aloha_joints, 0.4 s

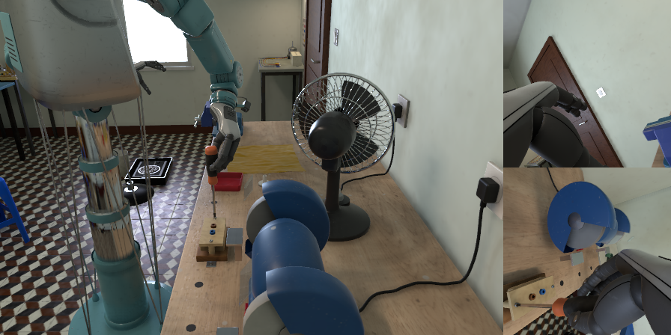R joints 14 88 -64 109 56 -88 128, 118 -550 197, -46 11 -88, -22 -98 -1, 22, tips 15 28 124, 21 64 125, 4 66 125. L joints -33 23 4 109 7 9 27, 365 306 223, 71 -22 -67, -70 -10 -71, 96, tips 15 12 123, 21 -106 124, 4 -106 125. Torso joints 596. Base. Camera -335 -1312 577, 54 74 -41, 80 -60 -2
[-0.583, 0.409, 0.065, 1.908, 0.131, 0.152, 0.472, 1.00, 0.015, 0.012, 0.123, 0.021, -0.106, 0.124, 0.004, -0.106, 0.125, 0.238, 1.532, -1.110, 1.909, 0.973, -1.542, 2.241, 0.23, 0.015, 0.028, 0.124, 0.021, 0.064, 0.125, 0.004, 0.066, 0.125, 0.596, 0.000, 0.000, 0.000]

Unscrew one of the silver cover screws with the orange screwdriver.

[-0.584, 0.408, 0.065, 1.909, 0.131, 0.152, 0.472, 1.00, 0.015, 0.012, 0.123, 0.021, -0.106, 0.124, 0.004, -0.106, 0.125, 0.154, 1.584, -1.183, 2.109, 0.581, -1.463, 2.133, 0.07, 0.017, 0.048, 0.118, 0.020, 0.050, 0.121, 0.004, 0.061, 0.123, 0.596, 0.000, 0.000, 0.000]
